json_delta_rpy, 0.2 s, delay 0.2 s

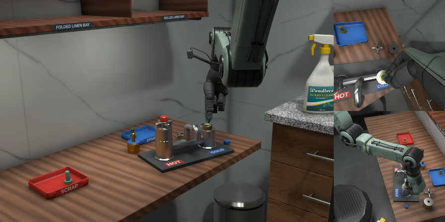R 396 -466 109, -14 52 -84, 33 -78 -54, 0, tips 18 42 148, 22 66 150, 8 54 77, -13 51 68. Camera -122 720 517, 48 -83 -29, -87 -49 -1

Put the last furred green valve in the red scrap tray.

{"arm": {"position": {"x": -1.1, "y": 3.7, "z": 1.2}, "rotation": {"roll": -6.5, "pitch": -1.8, "yaw": 0.1}}}
